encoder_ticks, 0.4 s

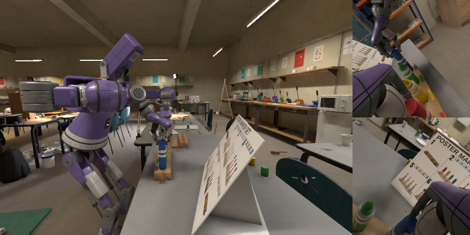R joints 112 79 -87 124 68 -60 40, 472 -271 977, -3 2 -100, 98 20 -3, 14, tips 16 26 124, 16 66 125, 7 45 62, -11 43 55. L joints 116 36 -92 116 87 -50 2, 420 -36 976, 0 -1 -100, -20 98 -1, 14, tips 14 -26 124, 15 -65 125, 6 -45 63, -10 -43 56. Torso joints 421. Base. Camera 642 -903 1181, -17 97 -15, 99 17 -1
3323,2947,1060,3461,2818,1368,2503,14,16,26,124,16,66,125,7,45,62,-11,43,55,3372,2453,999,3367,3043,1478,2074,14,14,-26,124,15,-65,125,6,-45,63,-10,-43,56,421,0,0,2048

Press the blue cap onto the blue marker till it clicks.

3312,2945,1055,3457,2806,1380,2506,1,19,53,115,20,39,115,7,45,62,-11,43,56,3363,2452,994,3364,3033,1483,2074,0,18,-54,114,20,-37,114,6,-45,63,-10,-43,56,421,0,0,2048
